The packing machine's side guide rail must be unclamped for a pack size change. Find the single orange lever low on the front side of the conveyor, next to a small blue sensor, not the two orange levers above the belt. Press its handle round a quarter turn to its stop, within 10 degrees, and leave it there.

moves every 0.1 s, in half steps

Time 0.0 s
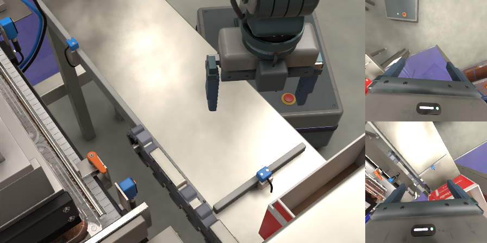C558 R524646347500600500600500508110e517624431 L673620427500600500600500508110e697493477

R499498503 L499498503
R493502499496498500500
R482508495492494502500
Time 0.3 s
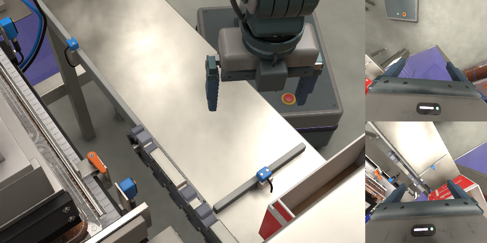C558 R524646347500600500600500508110e517624431 L673620427500600500600500508110e697493477

R466516490485486505500 L497496504
R448522485479480508460
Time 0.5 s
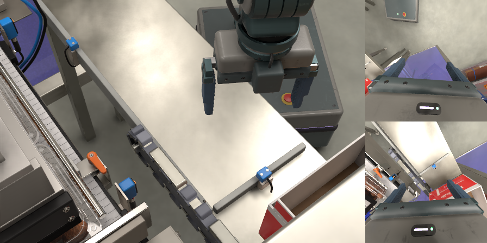C558 R522647346499600496599502511110e516626432 L673620427500600500600500508110e697493477

R432528484477472511460
R419530488477466513460
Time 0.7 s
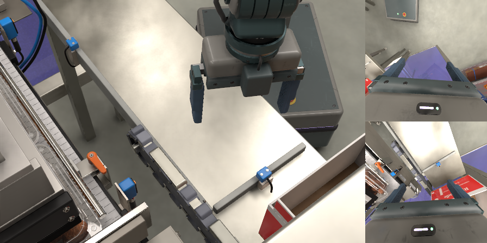C558 R519649345497600491599504516110e513628434 L673620427500600500600500508110e697493477

R411530494478462515500
R405528497482460518460
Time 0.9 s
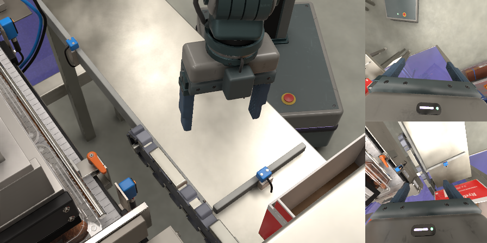C558 R510652343494598483595511528078e509631437 L673620427500600500600500508110e697493477

R404528500482460518460 L499498503
R406526503483460519467
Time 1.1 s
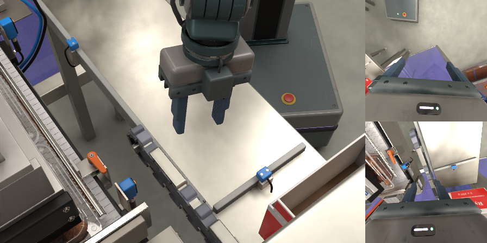C558 R503655343491597477591517538038e504634440 L673620427500600500600500508110e697493477

R407524505481460520500
R409520504479462521500
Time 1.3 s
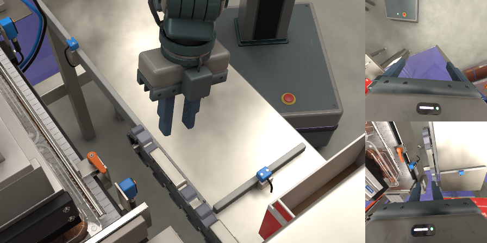C558 R495657343489595471585524547027e498637444 L673620427500600500600500508110e697493477

R413520504480464519500
R422516504482466518500
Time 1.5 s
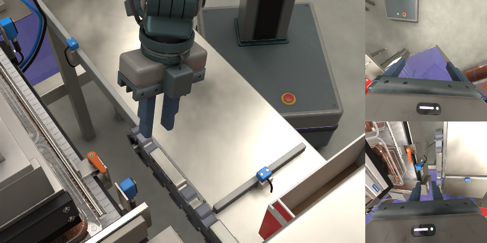C558 R488659343487592464578532554027e493639448 L673620427500600500600500508110e697493477

R433514504484470517500
R442510504485474514500
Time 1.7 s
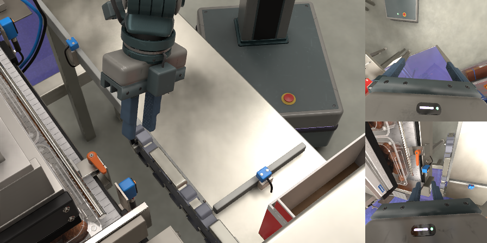C558 R483660343487591460572537558027e488640452 L673620427500600500600500508110e697493477

R453508505488480512500
R462506505493484508500
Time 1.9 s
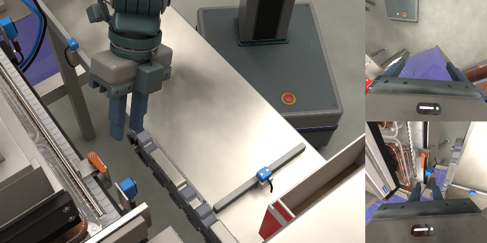C558 R478661343486588455566542562027e484641455 L673620427500600500600500508110e697493477

R475502503496488506500
R486500502497494504500
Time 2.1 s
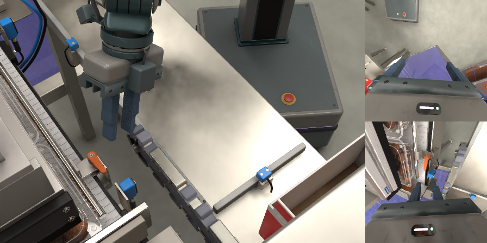C558 R475662344486587453563545564027e481641456 L673620427500600500600500508110e697493477

R495500503
hold
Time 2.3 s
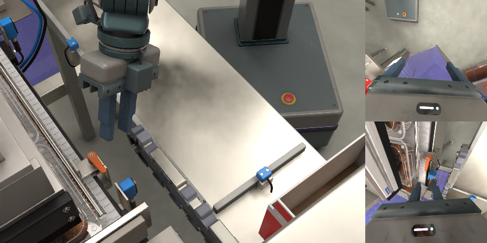C558 R474662344486587452561546565027e481641457 L673620427500600500600500508110e697493477

hold
hold
hold
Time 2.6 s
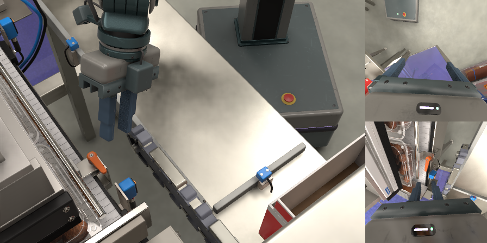C558 R474662344486587452561546565027e481641457 L673620427500600500600500508110e697493477

hold
R499496503
R500494504
hold
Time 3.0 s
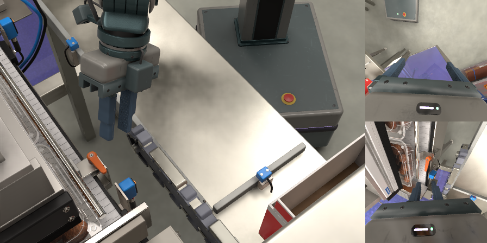C558 R474662344486587452561546565027e481641457 L673620427500600500600500508110e697493477

hold
hold
R494516496500502500500
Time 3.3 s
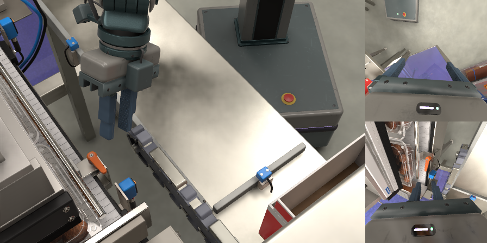C558 R474662344486587452561546565027e481641457 L673620427500600500600500508110e697493477

R489538490500504500500
R480562481
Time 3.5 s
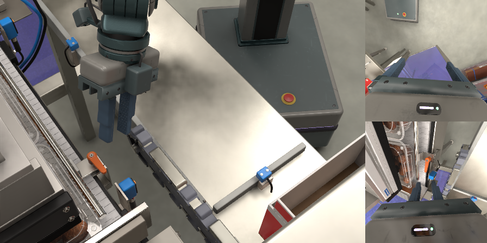C558 R474664343485587452561546564027e481642457 L673620427500600500600500508110e697493477

R474576473
R472578469
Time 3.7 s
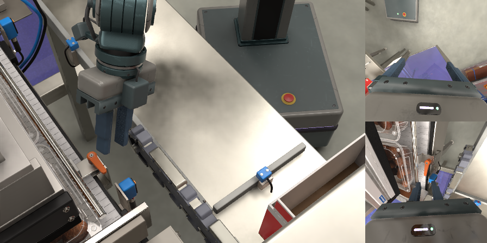C558 R472670341485587452562546564027e482641456 L673620427500600500600500508110e697493477

R477574471
R483560475
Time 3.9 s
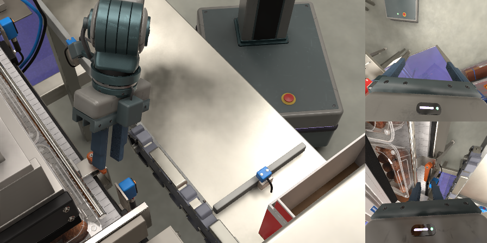C558 R469677338485587453562546564027e482640455 L673620427500600500600500508110e697493477

R490546480
R497532488
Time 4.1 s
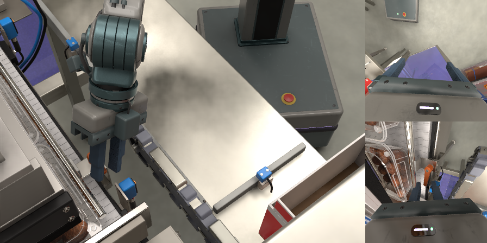C558 R469681337485587452562546564027e483640453 L673620427500600500600500508110e697493477

R501522497
R507512505501498502500
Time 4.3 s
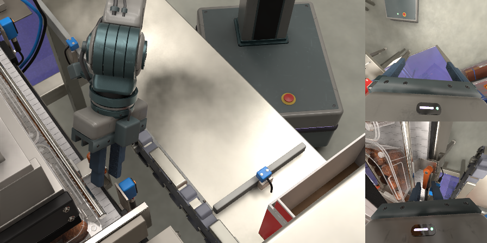C558 R468684335485587452562546564027e484639452 L673620427500600500600500508110e697493477

R512506512502494504500
R515504517503490505500
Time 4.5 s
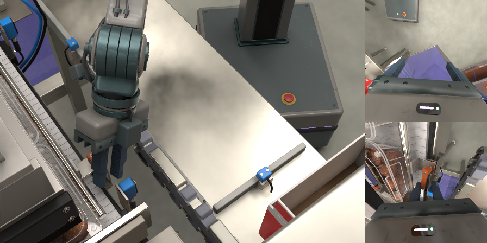C558 R469685336485587452561546564027e484640453 L673620427500600500600500508110e697493477

R519502522503486507500
R524502531503484507500
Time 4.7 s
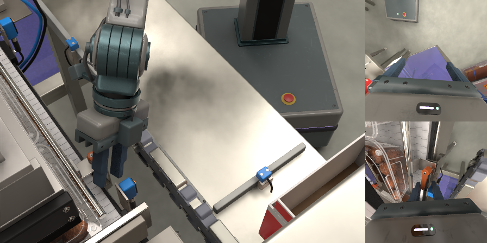C558 R469685336484586452558548567028e484640453 L672620427500600500600500508110e697493477

R528502540504482509500
R528502549506482508500
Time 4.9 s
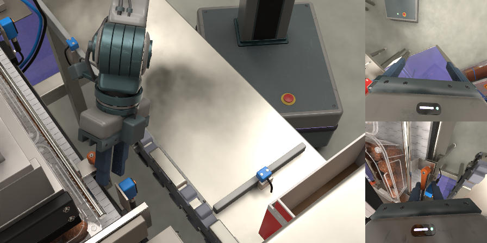C558 R471685338485587452553548570027e485642456 L672620426500600500600500508110e697493477

R515500544504482509500 L506498508
R505500538504482509500
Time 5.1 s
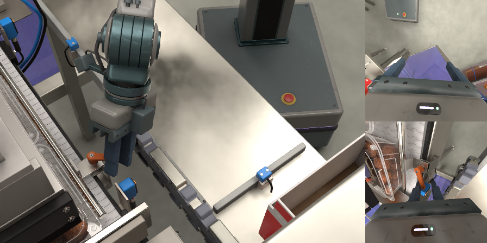C558 R473685341484587452549549572027e485644459 L673620427500600500600500508110e697493477

R496504533504484509500 L497498499
R492504529503486507500
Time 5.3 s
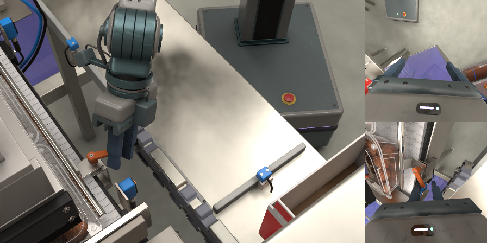C558 R473685344485586452544549575027e484645461 L673620428500600500600500508110e697493477

R489504528503490505500
R488502526
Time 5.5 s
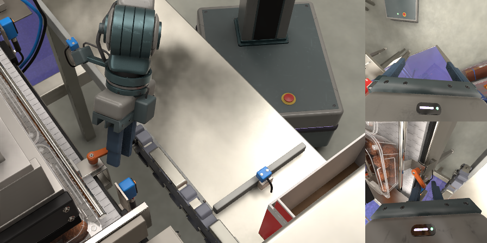C558 R473685346485586452539550577027e483646463 L673620427500600500600500508110e697493477

R487502524
hold
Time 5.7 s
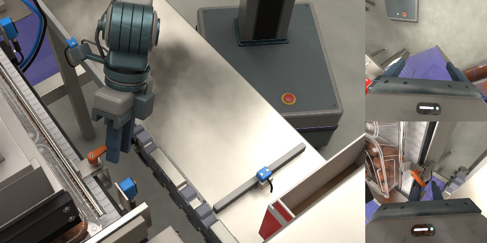C558 R472685347485586452538550578027e482646464 L673620427500600500600500508110e697493477

hold
hold
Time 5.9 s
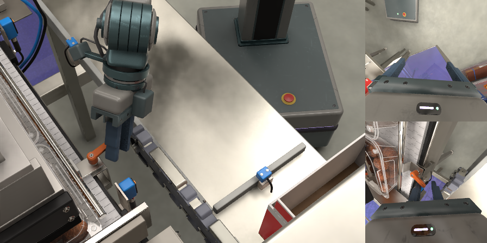C558 R472685348485586452538550578027e482646465 L673620427500600500600500508110e697493477

R498500501
R505494496
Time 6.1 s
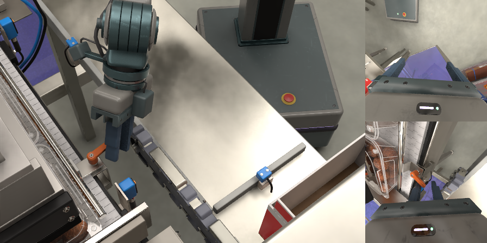C558 R472685348485586452538550578027e482646465 L673620427500600500600500508110e697493477

R511480499
R519458507500500500540
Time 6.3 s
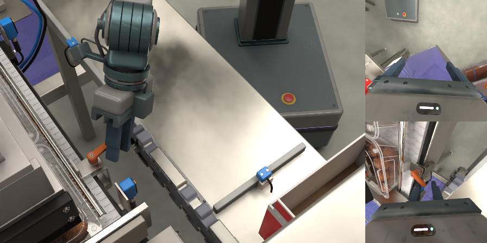C558 R472685348485587452538550578027e482646464 L673620427500600500600500508110e697493477

R527430523500500500540 L499498503
R535410536500500500540
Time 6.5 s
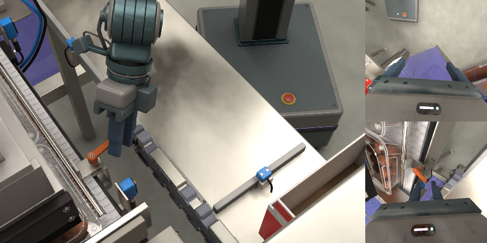C558 R474680348485587452538550578027e483646465 L673620427500600500600500508110e697493477

R538398546500500500540
R537398549500500500540
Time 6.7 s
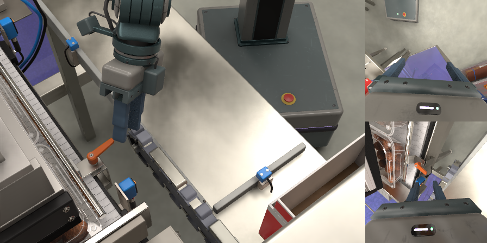C558 R477672352484587452538550578046e483647466 L673620427500600500600500508110e697493477

R531412545500500500540
R525432537502500499540
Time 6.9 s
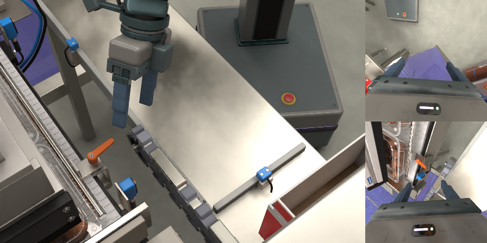C558 R480664356484586452538550578086e483648467 L673620427500600500600500508110e697493477

R516458523502500499524
R508478512
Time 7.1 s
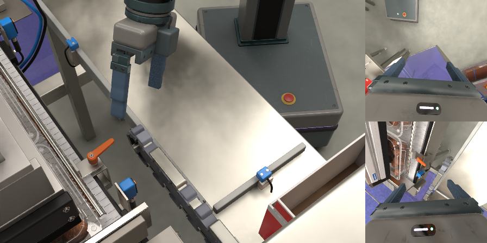C558 R482660358484587453538549578110e483648467 L673620427500600500600500508110e696493477

hold
hold
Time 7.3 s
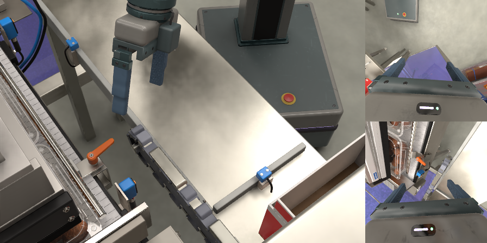C558 R482659358485587453538549578110e483648467 L673620427500600500600500508110e696493477

hold
hold
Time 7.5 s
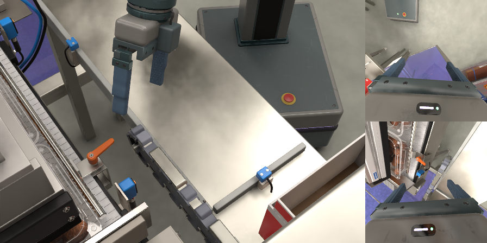C558 R482659358485587453538549578110e483648467 L673620427500600500600500508110e696493477

hold
hold
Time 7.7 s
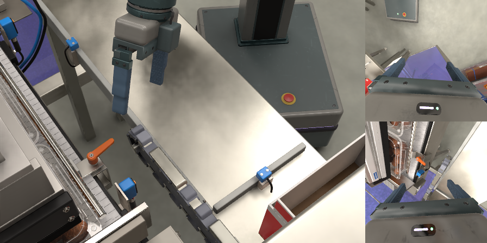C558 R482659358485587453538549578110e483648467 L673620427500600500600500508110e696493477

hold
hold
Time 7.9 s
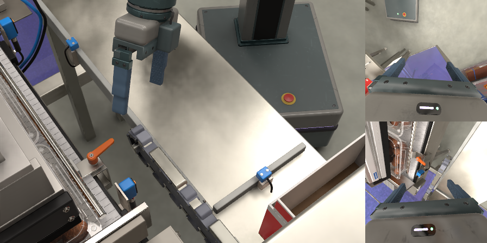C558 R482659358485587453538549578110e483648467 L673620427500600500600500508110e696493477

hold
hold
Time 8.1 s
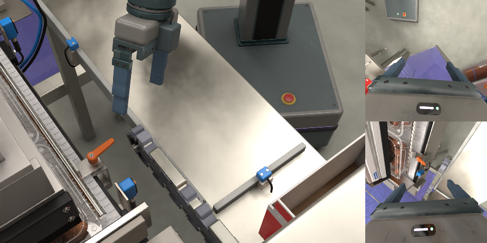C558 R482659358485587453538549578110e483648467 L673620427500600500600500508110e696493477

done
